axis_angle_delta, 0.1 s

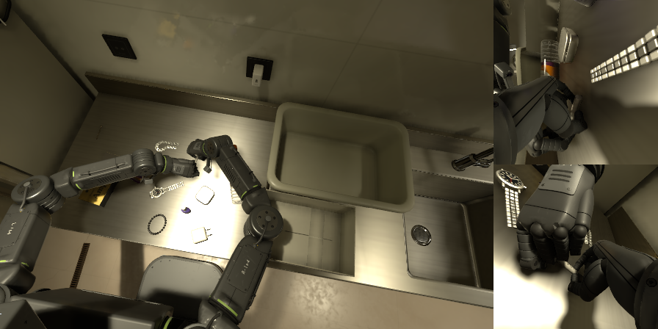R 601 -36 799, 1 4 -100, 26 96 4, 0, tips 12 30 90, 16 45 92, 5 38 53, -9 36 47, -18 35 43. L 556 -28 801, 55 -14 -82, 25 97 0, 7, tips 15 -25 89, 16 -51 91, 5 -38 53, -8 -36 47, -18 -35 43. Base. Camera 251 -253 1666, 38 2 -92, 16 -99 5

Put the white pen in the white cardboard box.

right position: 0.4 -0.1 0.0; rotation: 0.11 -0.92 0.38 0.1; thumb: 0.3 1.1 -0.6; index: 0.3 -1.2 -0.7; ring: 0.0 0.0 0.0; little: 0.0 0.0 0.0
left position: -0.5 0.1 0.6; gripper: 2.6; thumb: -0.2 1.0 0.1; index: -0.3 -1.8 0.0; middle: 0.0 0.0 0.5; ring: 0.0 0.2 0.5; little: 0.0 0.2 0.4
base: 0.0 0.0 0.0
